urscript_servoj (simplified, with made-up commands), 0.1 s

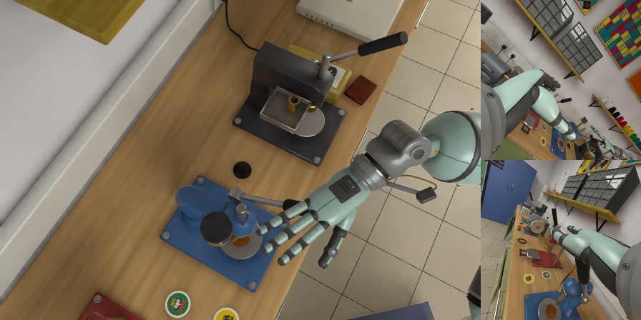R joints 54 132 -35 107 -21 54 146, 341 -473 323, 37 25 -90, 85 29 43, 49, tips 68 88 87, 34 146 93, 5 157 98, -23 148 94. L joints 77 31 -12 105 91 -71 87, 478 106 470, -19 -98 -5, -98 19 -7, 96, tips 15 12 123, 21 -106 124, 4 -106 125, -13 -107 122. Torso joints 260. Camera 490 -375 991, -8 -37 -93, -98 20 1
right: servoj([0.9416, 2.3057, -0.6050, 1.8676, -0.3622, 0.9418, 2.5406])
right: rq_move(126)
right: set_thumb([0.068, 0.088, 0.087])
right: set_index([0.034, 0.146, 0.093])
right: set_middle([0.005, 0.157, 0.098])
right: set_ring([-0.023, 0.148, 0.094])
left: servoj([1.3479, 0.5405, -0.2168, 1.8319, 1.5810, -1.2371, 1.5234])
left: rq_move(0)
left: set_thumb([0.015, 0.012, 0.123])
left: set_index([0.021, -0.106, 0.124])
left: set_middle([0.004, -0.106, 0.125])
left: set_ring([-0.013, -0.107, 0.122])
set_torso([0.260])

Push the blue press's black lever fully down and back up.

right: servoj([1.1152, 2.3226, -0.7626, 2.0174, -0.3720, 0.8799, 2.4353])
right: rq_move(125)
right: set_thumb([0.069, 0.087, 0.087])
right: set_middle([0.006, 0.157, 0.098])
left: servoj([1.3481, 0.5401, -0.2179, 1.8320, 1.5797, -1.2366, 1.5240])
